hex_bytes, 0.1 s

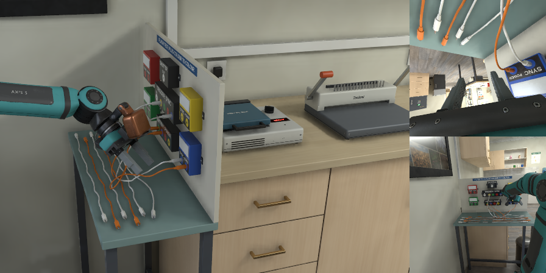R -149 658 1302, 69 65 -32, 42 0 91, 51. Base. Camera 797, 1 40 92, 100 -3 0

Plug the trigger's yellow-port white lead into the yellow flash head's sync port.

8847EA8E883E806836890800800800
